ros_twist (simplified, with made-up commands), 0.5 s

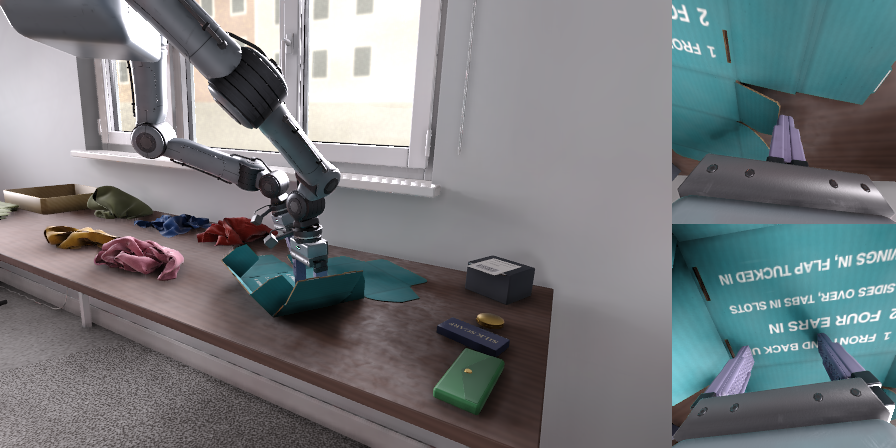R 423 -10 16, 7 3 -100, -38 93 0, 90. L 408 235 33, 30 -4 -95, -30 94 -13, 0. Base. Camera 306 -902 387, 19 96 -23, 98 -18 4

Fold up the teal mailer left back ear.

right_twist: {linear: {x: 0.000, y: 0.000, z: 0.000}, angular: {x: 0.00, y: 0.00, z: 0.00}}
right_gripper: {position: 0.090}
left_twist: {linear: {x: 0.034, y: -0.088, z: 0.053}, angular: {x: -0.42, y: 0.16, z: 0.00}}
left_gripper: {position: 0.000}
cmd_vel: {linear: {x: 0.000, y: 0.000}, angular: {z: 0.000}}
